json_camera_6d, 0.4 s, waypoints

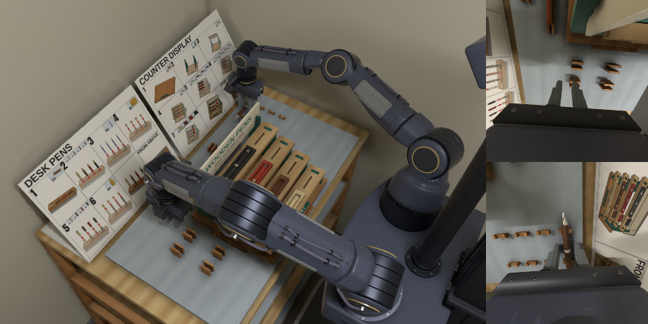R 8 -193 1668, -1 61 79, -84 -43 32, 28. L -185 156 1287, 0 61 79, 84 43 -33, 18. Base. Camera 2058, 1 -61 -79
{"right": {"position": [0.008, -0.193, 1.668], "rotation": [-0.536, 0.665, -0.520, -0.844, -0.427, 0.325], "gripper": 0.028}, "left": {"position": [-0.185, 0.156, 1.287], "rotation": [0.538, -0.667, 0.515, 0.843, 0.429, -0.325], "gripper": 0.018}, "base": [0.000, 0.000, 0.000]}

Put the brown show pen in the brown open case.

{"right": {"position": [0.009, -0.193, 1.668], "rotation": [-0.535, 0.665, -0.521, -0.845, -0.427, 0.323], "gripper": 0.003}, "left": {"position": [-0.186, 0.157, 1.287], "rotation": [0.538, -0.665, 0.518, 0.843, 0.429, -0.325], "gripper": 0.018}, "base": [0.000, 0.000, 0.000]}
